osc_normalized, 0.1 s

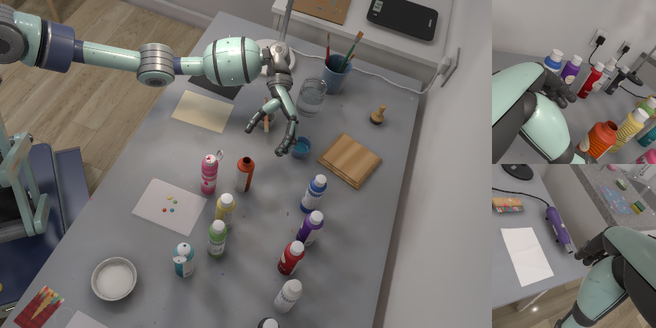R 589 18 1038, 0 0 -100, 100 0 0, 96, tips 15 -12 123, 21 106 124, 4 106 125, -13 107 122. L 380 739 902, 44 -76 -48, -87 -49 -2, 76, tips 15 -1 124, 21 -93 126, 4 -92 125, -12 -93 122. Camera 898 395 1722, -47 28 -83, 35 93 11

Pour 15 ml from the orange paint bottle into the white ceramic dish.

[0.000, 0.000, 0.000, 0.000, 0.000, 0.000, -1.00, 0.000, 0.000, 0.000, 0.000, 0.000, 0.000, 0.000, 0.000, 0.000, 0.000, 0.000, 0.000, 0.007, -0.001, -0.028, -0.026, 0.001, 0.019, -0.58, 0.000, 0.000, 0.000, 0.000, 0.000, 0.000, 0.000, 0.000, 0.000, 0.000, 0.000, 0.000]
